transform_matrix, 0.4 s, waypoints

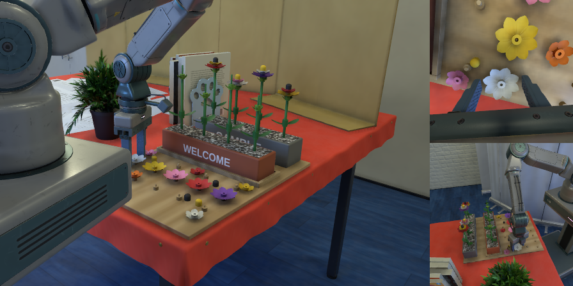R 491 86 30, 0 0 -100, -99 -13 0, 64. Base. Camera -351 -485 442, 86 37 -34, 40 -91 4
matrix: 0.128 -0.992 0.001 0.491 -0.992 -0.128 0.003 0.086 -0.003 -0.002 -1.000 0.030; gripper: 0.064
base: 0.000 0.000 0.000

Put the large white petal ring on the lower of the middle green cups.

matrix: 0.129 -0.992 0.002 0.491 -0.992 -0.129 0.003 0.086 -0.003 -0.002 -1.000 0.031; gripper: 0.050
